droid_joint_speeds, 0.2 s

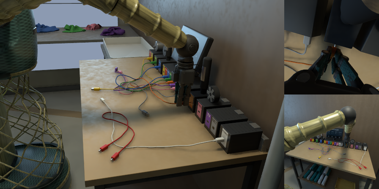R joints 116 42 31 74 -56 -60 8, 864 -488 48, 0 0 -100, 9 -100 0, 12. Torso joints 660. Base. Camera 564 -1401 523, 13 89 -43, 99 -13 2

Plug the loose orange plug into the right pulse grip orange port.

[-0.06, -0.05, 0.03, -0.11, 0.05, -0.02, -0.04, 1.00, 0.000, 0.000, 0.000, 0.00]
